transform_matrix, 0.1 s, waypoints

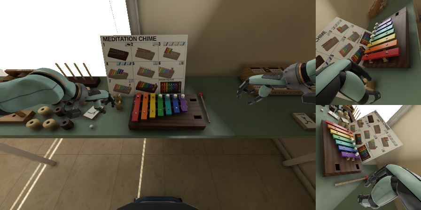R 491 -303 952, 0 0 -100, 82 57 0, 13, tips 13 21 105, 13 57 106, 5 37 62. L 508 205 875, 1 -1 -100, -76 65 -2, 17, tips 13 -19 105, 13 -60 106, 5 -37 62. Base. Head 0 34. Camera 227 0 1233, 64 0 -77, 0 -100 0
right matrix: -0.570 0.821 0.001 0.491 0.821 0.570 0.003 -0.303 0.002 0.003 -1.000 0.952; gripper: 0.013; thumb: 0.013 0.021 0.105; index: 0.013 0.057 0.106; middle: 0.005 0.037 0.062
left matrix: -0.647 -0.762 0.009 0.508 -0.762 0.647 -0.013 0.205 0.004 -0.015 -1.000 0.875; gripper: 0.017; thumb: 0.013 -0.019 0.105; index: 0.013 -0.060 0.106; middle: 0.005 -0.037 0.062
base: 0.000 0.000 0.000
head: 0.001 0.590

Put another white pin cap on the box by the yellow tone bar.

right matrix: -0.570 0.822 0.001 0.491 0.822 0.570 0.002 -0.304 0.001 0.002 -1.000 0.952; gripper: 0.014; middle: 0.005 0.037 0.061
left matrix: -0.758 -0.652 -0.002 0.490 -0.652 0.758 -0.005 0.245 0.005 -0.002 -1.000 0.867; index: 0.013 -0.060 0.105; middle: 0.005 -0.037 0.061
base: 0.000 -0.001 0.000
head: 0.002 0.589
